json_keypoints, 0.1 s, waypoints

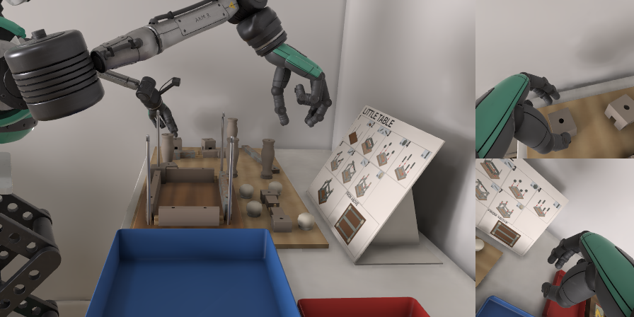R 544 -435 306, 2 0 -100, 94 -33 2, 31, tips 15 24 124, 24 70 125, 6 70 126, -10 40 66, -21 39 59. L 610 451 85, 44 -12 -89, -23 -97 1, 56, tips 15 -11 124, 24 -82 125, 6 -82 125, -10 -40 66, -22 -39 60. Base. Camera 80 -1121 459, 43 86 -27, 90 -44 4
{"right": {"points": [541.4, -434.4, 426.1, 520.4, -426.3, 305.5, 568.2, -443.0, 306.7], "thumb": [15.1, 24.0, 124.0], "index": [23.6, 69.8, 125.2], "middle": [5.8, 69.7, 125.5], "ring": [-9.7, 40.2, 65.6], "little": [-21.2, 39.1, 59.1]}, "left": {"points": [557.3, 464.6, 191.3, 601.7, 413.9, 85.1, 619.0, 487.4, 84.1], "thumb": [14.6, -11.2, 124.1], "index": [24.0, -81.6, 125.4], "middle": [6.1, -82.0, 125.4], "ring": [-9.8, -40.0, 66.4], "little": [-21.5, -39.2, 60.0]}, "base": [0.0, 0.0, 0.000]}

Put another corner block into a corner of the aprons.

{"right": {"points": [541.2, -435.0, 426.0, 519.8, -426.6, 305.4, 568.8, -443.3, 306.6], "thumb": [15.1, 23.0, 124.3], "middle": [5.1, 70.7, 126.2], "ring": [-9.7, 40.3, 65.5], "little": [-21.0, 39.1, 59.0]}, "left": {"points": [559.0, 459.5, 165.2, 602.5, 410.1, 58.1, 619.8, 483.1, 57.7], "thumb": [14.5, -11.5, 124.1], "index": [24.0, -81.4, 125.3], "middle": [6.1, -81.5, 125.4], "ring": [-9.7, -39.7, 65.6], "little": [-21.4, -39.2, 60.0]}, "base": [0.1, 0.0, 0.000]}
